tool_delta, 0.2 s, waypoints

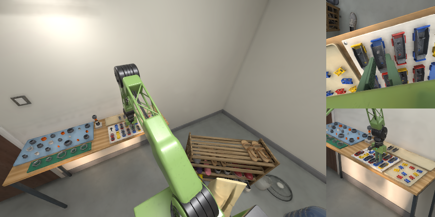R -324 890 804, 0 100 0, -89 0 -45, 25. Base. Camera 930, 0 61 79, 100 0 0

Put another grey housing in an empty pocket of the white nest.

R500499502500500500496
